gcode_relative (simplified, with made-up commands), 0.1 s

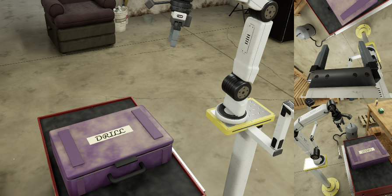R 428 8 457, 25 8 -96, -40 -90 -17, 68. Camera 886 811 829, -35 -76 -54, -91 41 1

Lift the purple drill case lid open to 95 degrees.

G91 G1 X4.3 Y2.9 Z-7.5 A-1.8 B-0.1 C-5.1 S68.0
